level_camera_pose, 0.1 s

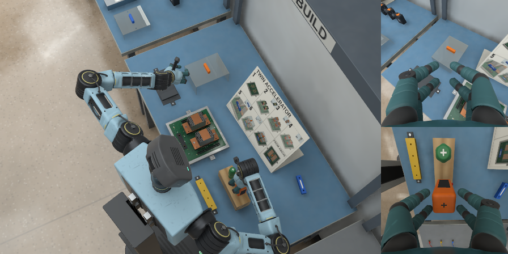R 209 1841 553, 0 100 0, 91 0 42, 50, tips 19 -34 131, 19 32 131, -19 32 131, -19 -32 131. L -56 1770 1069, 36 71 60, 86 -1 -51, 19, tips 19 17 131, 19 -18 131, -19 -17 131, -19 18 131. Base. Camera 2907, -1 91 41, 100 1 0
R552960388500600500591500542050t500500500i500500500m500500500r500500500 L486943517536571560586499449019t500500500i500500500m500500500r500500500 B500500500

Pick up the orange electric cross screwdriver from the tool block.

R552970388500600500591500542056t500498500i500504500m500504500r500496500
